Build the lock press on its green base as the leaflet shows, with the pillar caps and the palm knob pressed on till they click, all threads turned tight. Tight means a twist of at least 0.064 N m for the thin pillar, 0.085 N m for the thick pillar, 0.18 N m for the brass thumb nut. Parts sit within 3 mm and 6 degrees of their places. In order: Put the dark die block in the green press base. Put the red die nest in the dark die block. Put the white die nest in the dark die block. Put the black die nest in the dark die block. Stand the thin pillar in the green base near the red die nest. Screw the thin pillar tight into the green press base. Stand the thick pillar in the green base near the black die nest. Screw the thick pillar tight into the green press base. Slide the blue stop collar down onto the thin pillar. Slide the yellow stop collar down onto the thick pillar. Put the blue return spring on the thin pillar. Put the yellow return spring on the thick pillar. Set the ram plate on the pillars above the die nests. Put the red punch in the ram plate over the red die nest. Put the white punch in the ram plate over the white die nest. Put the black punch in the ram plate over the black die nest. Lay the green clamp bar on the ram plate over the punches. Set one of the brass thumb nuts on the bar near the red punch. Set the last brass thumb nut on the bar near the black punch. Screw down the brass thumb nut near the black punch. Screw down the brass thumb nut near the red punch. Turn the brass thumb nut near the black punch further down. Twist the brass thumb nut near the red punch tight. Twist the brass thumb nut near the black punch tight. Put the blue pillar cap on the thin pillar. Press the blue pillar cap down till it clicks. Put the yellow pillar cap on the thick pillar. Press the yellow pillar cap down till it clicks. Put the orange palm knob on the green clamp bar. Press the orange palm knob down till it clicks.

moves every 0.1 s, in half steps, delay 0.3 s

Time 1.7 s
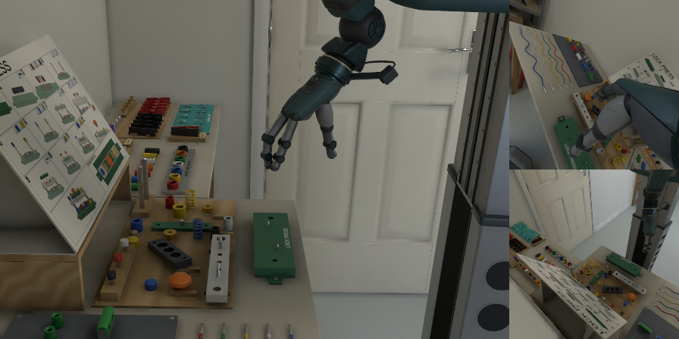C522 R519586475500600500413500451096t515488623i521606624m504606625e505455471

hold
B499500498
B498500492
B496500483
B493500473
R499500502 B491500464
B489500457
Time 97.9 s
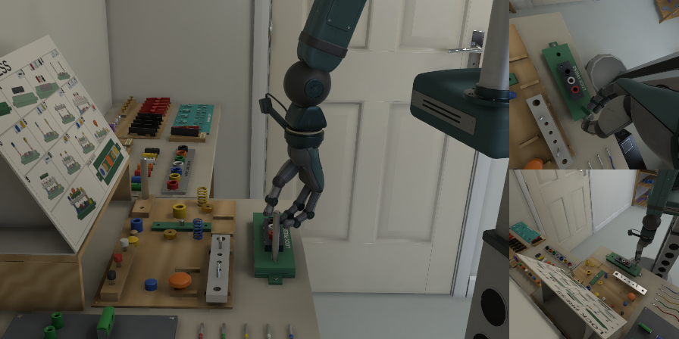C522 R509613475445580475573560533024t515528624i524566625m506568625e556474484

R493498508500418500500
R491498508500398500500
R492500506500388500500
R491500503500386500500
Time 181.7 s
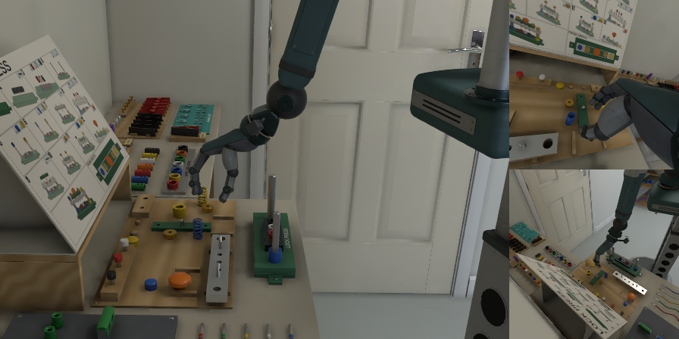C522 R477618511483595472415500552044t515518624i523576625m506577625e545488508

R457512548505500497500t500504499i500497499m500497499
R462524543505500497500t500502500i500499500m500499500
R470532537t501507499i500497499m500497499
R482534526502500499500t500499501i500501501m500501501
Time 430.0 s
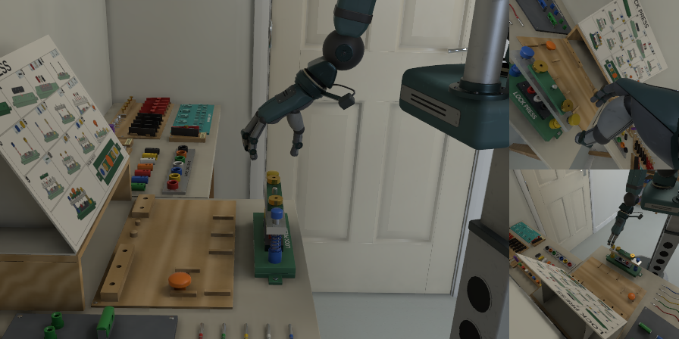C522 R508599517495598521402499482067t515505624i524588625m506587625e563462513

R499498502494510500500t500502500i500495500m500495500
R499498502494508498500t500502500m500498500
R499498502494508498500i500498500m500499500
R499498502494510500500t501506499i500497499m500497499
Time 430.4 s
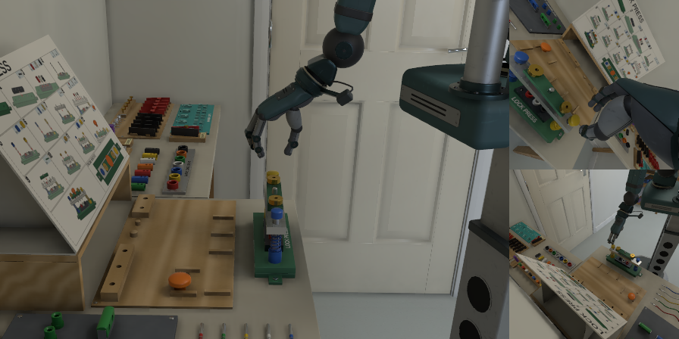C522 R508598517496599516401498489038t515520624i524573625m506573625e564461513

R499498502494510500500t500502500i500499500m500499500
R499500502494510500500t501506499i500497499m500496499
R499502502494508500500t500499500i500501500m500501500
R499502502494508498500
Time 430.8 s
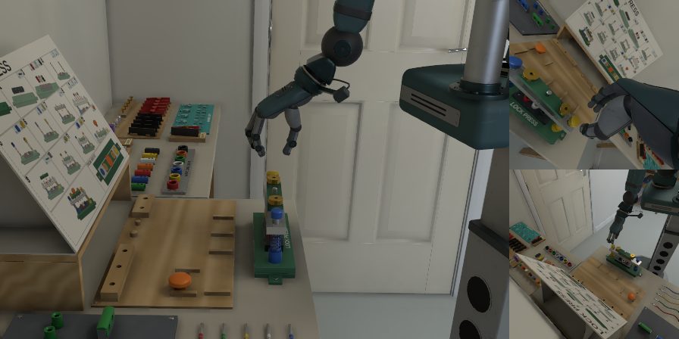C522 R508597517498599512400498496032t515523624i524570625m506571625e564461513

R499502502494510498500m500502501
R502504501494510500500
R502508501494510500500
R499510502494508500500
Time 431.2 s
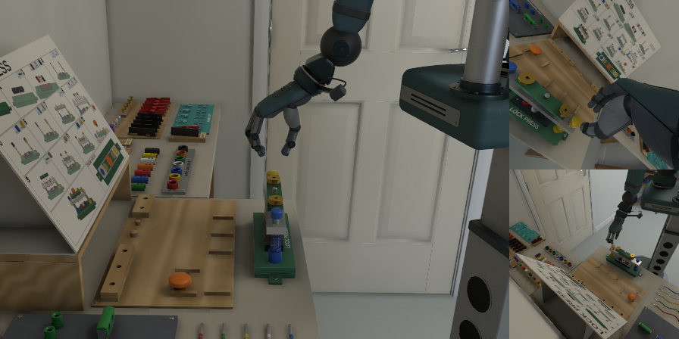C522 R508598518499600507400499502032t515523624i524570625m506571625e564461514

R499512502494508498500
R502516501494508498500
R502518501
R500518500498502501500
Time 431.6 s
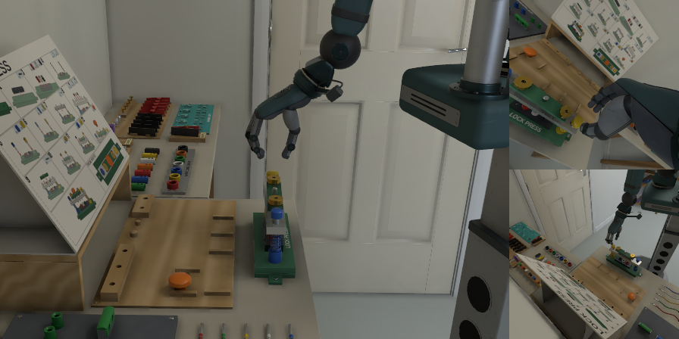C522 R508599518500600503400499509033t515523624i524571625m506571625e563462514

R500514500
R500510500
R500506500500500500500
hold
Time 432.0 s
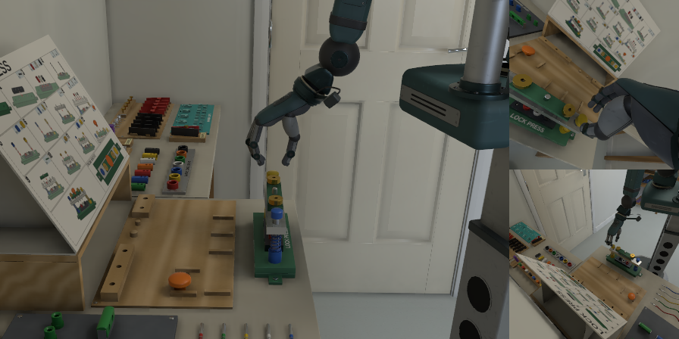C522 R508603517500600500401500512033t515523624i524571625m506571625e560465515

hold
hold
R519502499
R534506498
R532512497
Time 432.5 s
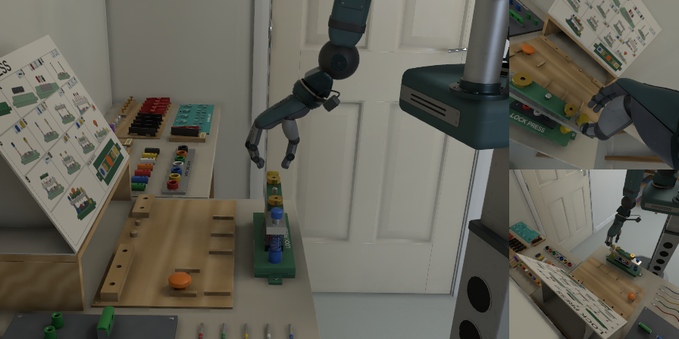C522 R508604517500600500401500512033t515523624i524571625m506571625e559466515

R520516497
R509520498
R502520499
R504524499i500501501
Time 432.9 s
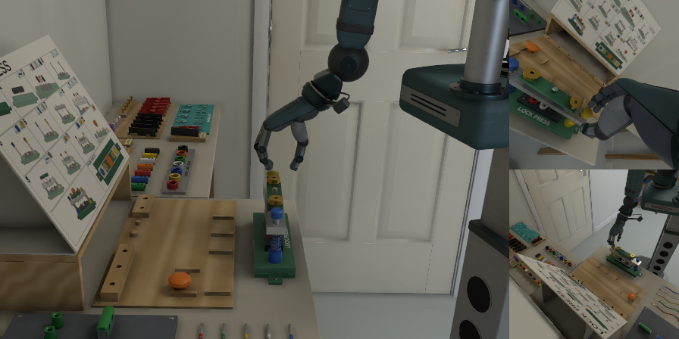C522 R512605517500600500401500512033t515523624i524571625m506571625e559466515

R504530499i501502501
R504530499m500502501
R506526500i501504502m500503502
R506506500
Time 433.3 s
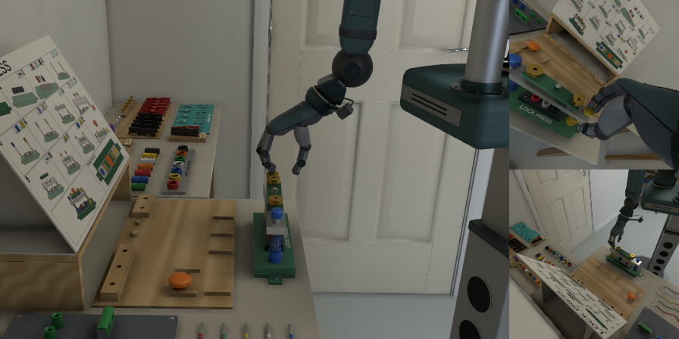C522 R513607517498600500401498512032t515523624i523570624m506570624e557468515

R500490500m500504503
R480490505i501503502
R463498506i500501500m500501500
R472514504i500499499m500499499
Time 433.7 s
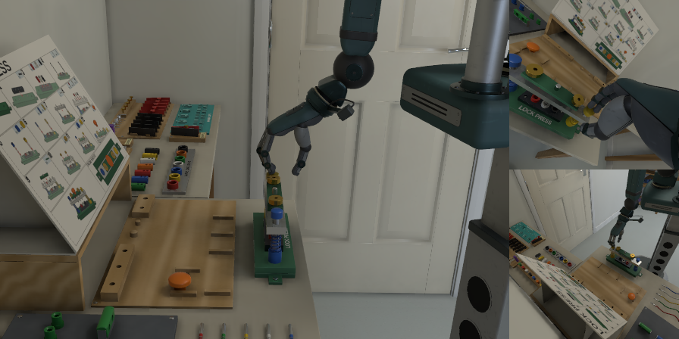C522 R514607517497600500401497513033t515523624i523570625m506571625e557468515

R487526500m500498499
R498520499i500499499
hold
hold
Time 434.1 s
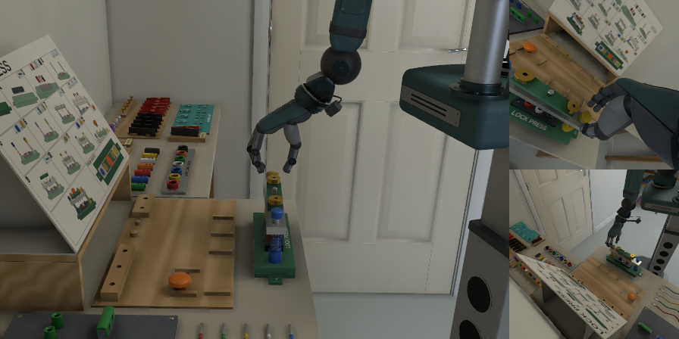C522 R509606518500600500401500512035t515523624i524573626m506573626e556469515

Rt500504500i500496500m500494499
hold
Rm500495500
Rt500503500i500496500m500496500
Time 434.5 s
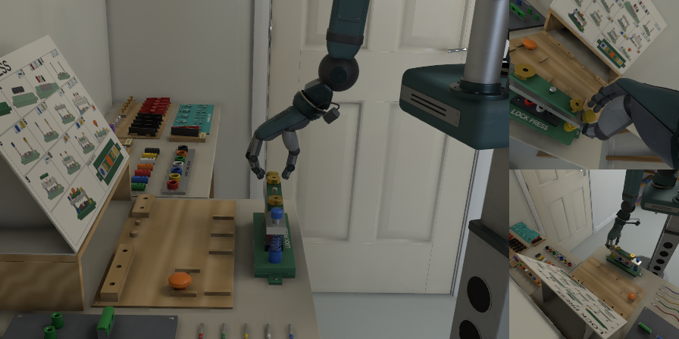C522 R508610517500600500401500512034t515523624i524571625m506571626e554471515

Rt500503500i500496500m500496500
Ri500496500m500498500
Rt500503500i500496500m500501500
Rt500503500i500496500m500501500
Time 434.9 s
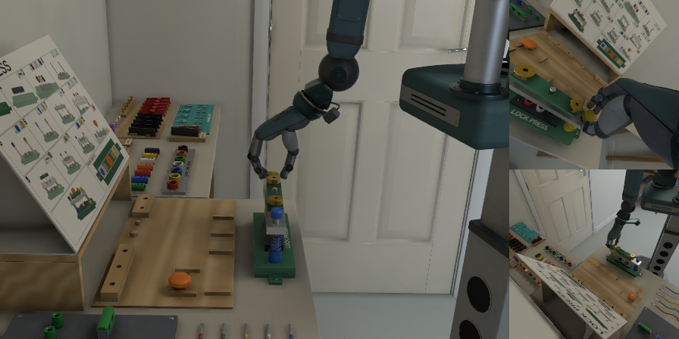C522 R508610517500600500401500512025t515526624i524567625m506565625e554471515

Rt500501500i499500500m500498499
Rt500506499i499497499m500495499
Rt501511497i499495498m500493498
Rt501512497i499494498
Rt500507498i499496499m500496499
R500496500
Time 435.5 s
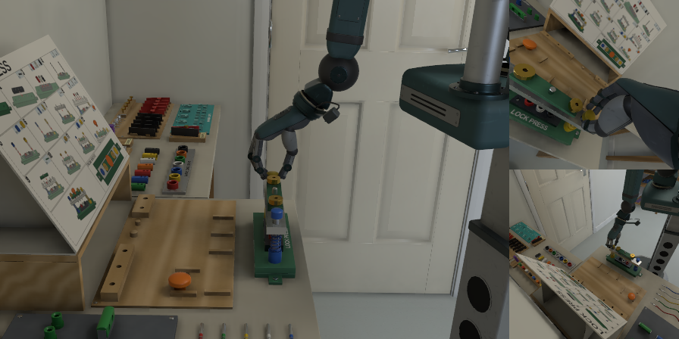C522 R508610517500600500401500512019t515529624i524563625m506564625e554471515

R500494500
Rm500496498
Rt501508498m500495498
Rt501509497i499495498
Rt501511497i499494498m500494498
hold
Rt501512497i499493498m500493497
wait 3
R502496501t500506498i500497499m500496499
Rt500501500i500501500m500500501
Rt500498500i500502500m500502500
Rt500496500i500504500m500504499
Rt500489500i500510500m500511499
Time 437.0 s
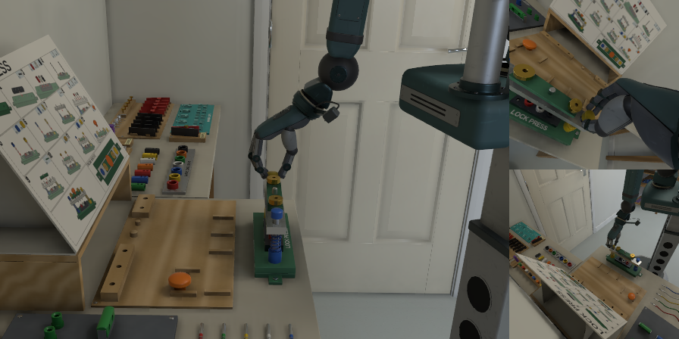C522 R508609518500600500401500512018t515530624i524563625m507563625e555470515

Rt500487500i500513500m500514499
Rt500490500m500510500
Rt500495500
hold
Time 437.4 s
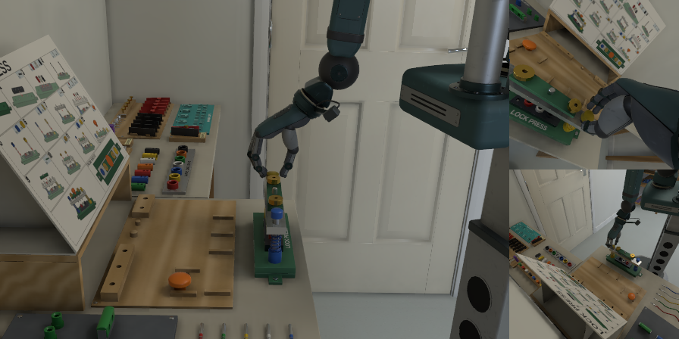C522 R508609518500600500401500512028t515525624i524568625m507568625e555470515

hold
hold
hold
R497488495
R491468487500498500500
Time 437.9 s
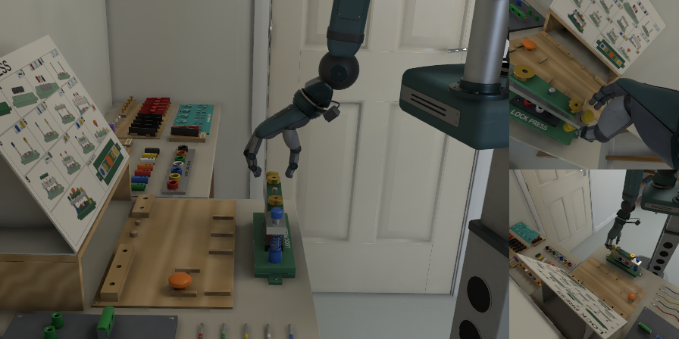C522 R508609518500600500401500512048t515515624i524578625m507578625e555470515

R480458467500492500500
R461462441500484500500
R447474420500478500500
R441484410500478500500
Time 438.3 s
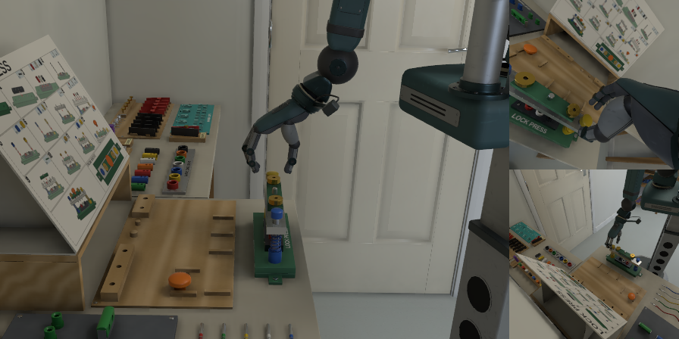C522 R507605516500600500401500511048t515515624i524578625m507578625e557468514

R442490408500480500500
R444496408500480500500
R444500408500482500500
R442502406499482502500
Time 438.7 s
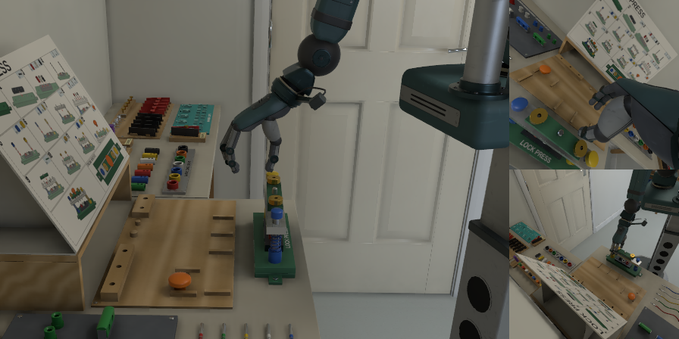C522 R496600499500600500400500496048t515515624i524578625m507578625e559466507

R442508406499484502500
R445518409500484500500
R448532414500486500500
R451546419499488502500
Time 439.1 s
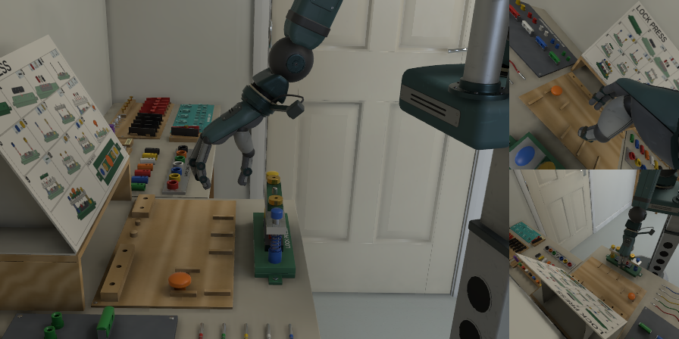C522 R484600481500600500402500482048t515515624i524578625m507578625e555470498

R458564431498490501500
R466580446499494502500
R477584464499496502500
R491576481499498502500
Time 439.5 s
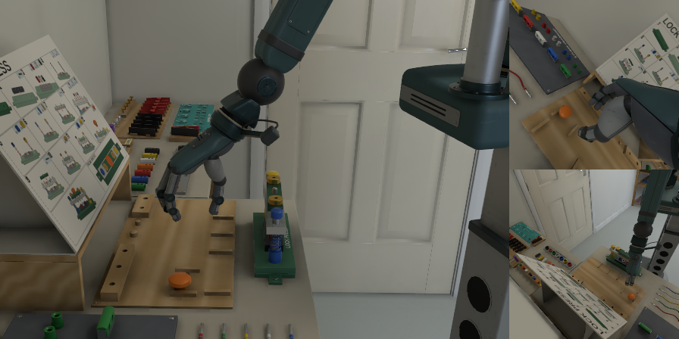C522 R474606465501600501404501474048t515515624i524578625m507578625e549481489

R498552493
R501524498
hold
hold
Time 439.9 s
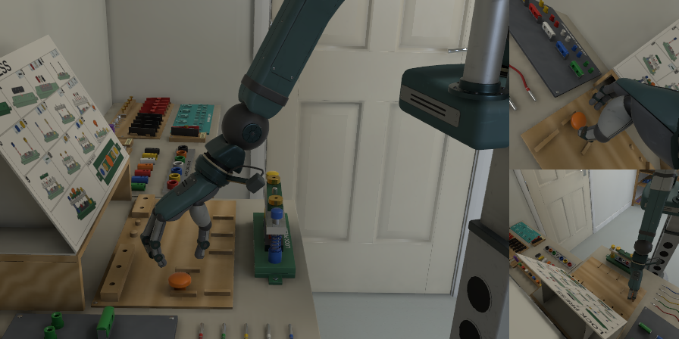C522 R469624457500600500405500470048t515515624i524578625m507578625e541497484

hold
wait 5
R500514500
R500530500
R502536501
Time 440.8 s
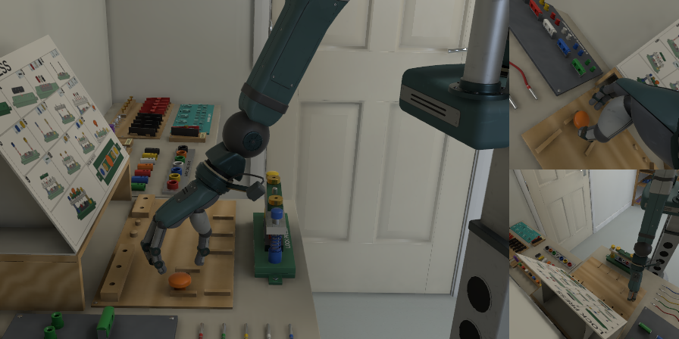C522 R468626457500600500405500470048t515515624i524578625m507578625e541499483

R502532501
R500518500
hold
hold
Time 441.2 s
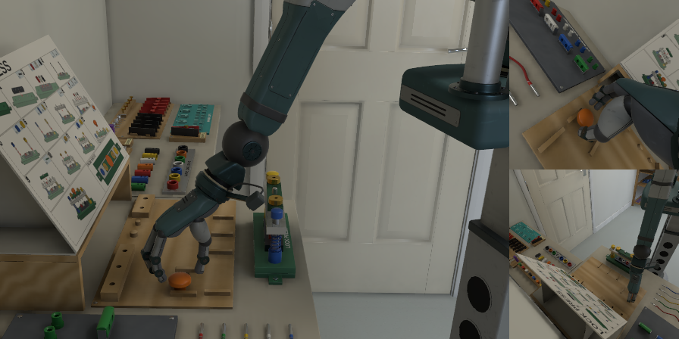C522 R468630457500600500405500470048t515515624i524578625m507578625e539503483

hold
Rt500507500i500495500m500495500
hold
Rm500495500
Rt500504500i500496500m500495500
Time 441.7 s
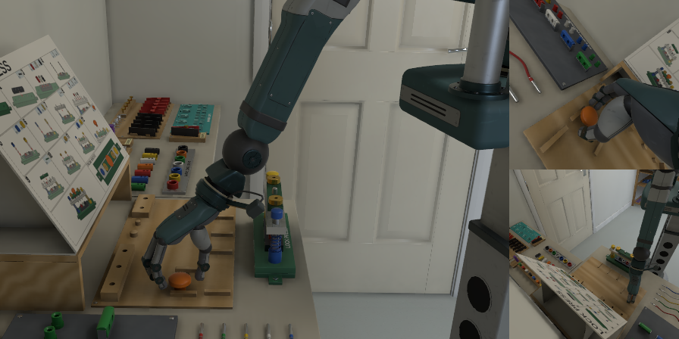C522 R469633457500600500405500470048t515515624i524578625m507578625e539505483

Rt500504500i500496500m500495500
Ri500496500m500495500
Rt500499500i500496500m499500500
Rt500501500i499500500m500499500
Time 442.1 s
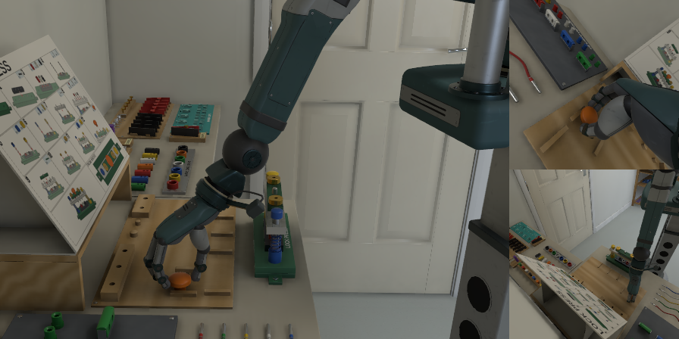C522 R468633457500600500405500470034t515523624i524572625m507572625e539505483

Rt500506499i499499500m500497499
Rt501512497i499497499m500495498
R502486501t501510498
R502460501t501510498i500495499m499495498
R505432506t500509498
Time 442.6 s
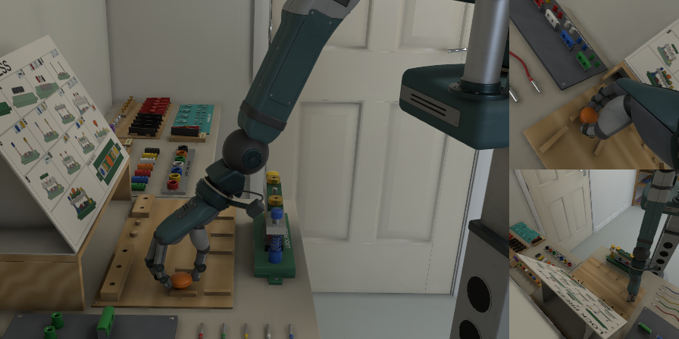C522 R468633457500600500405500470032t515523625i524570625m507570625e539505483

R509410511m500494499
R520402518500502500500
R529404529501504498500t501511498i499495499
R541416543501506498500t501512497i499494499m500493498
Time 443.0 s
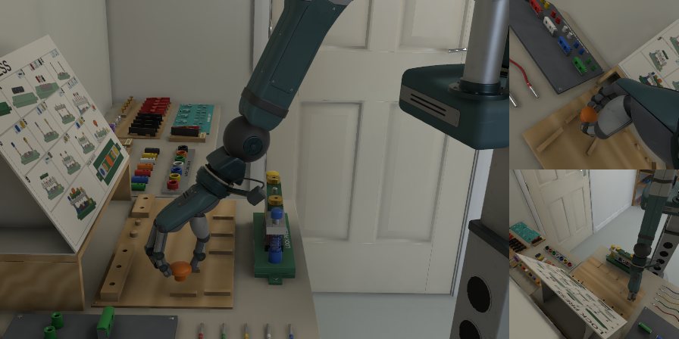C522 R469626457500600500405500470030t515525624i524570625m506570625e541499484

R555432556501508498500t501513497
R564452565500510500500
R571470571500510500500
R574486576501512498500
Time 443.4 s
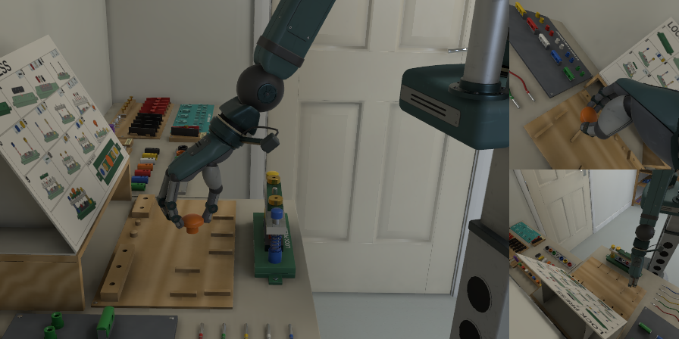C522 R475606463500600500404500472030t515525624i524569625m507569626e549480488

R573496578501514498500
R572502575501514498500
R572504573501514498500
R564508567501514498500
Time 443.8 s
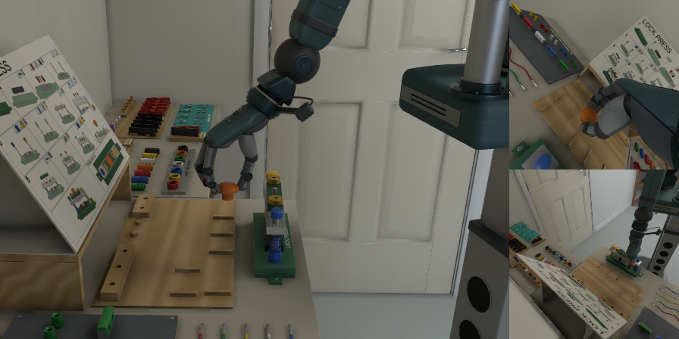C522 R489599477499600500402499480030t515525624i524569625m507569626e557468495

R552510557500512500500
R534510539502508501500
R515506519
hold
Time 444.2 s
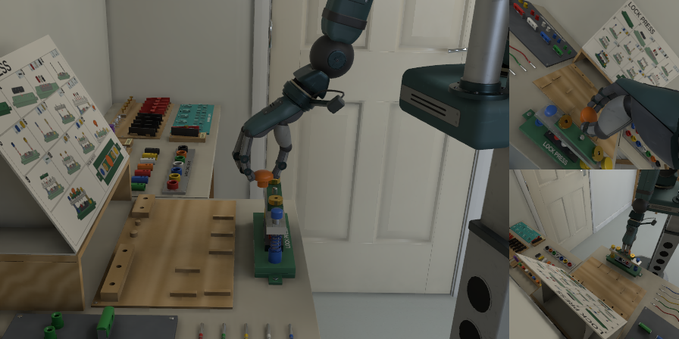C522 R503599490500600500401500489030t515525624i524569625m507569626e561464502

R499500502501500498500
hold
hold
hold
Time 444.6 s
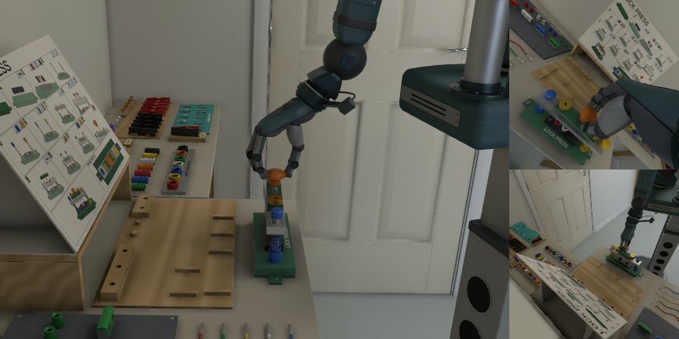C522 R509601497499600500400499494030t515525624i524569625m507569626e561463504

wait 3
R500506500
R500512500
R500514500
R500514500
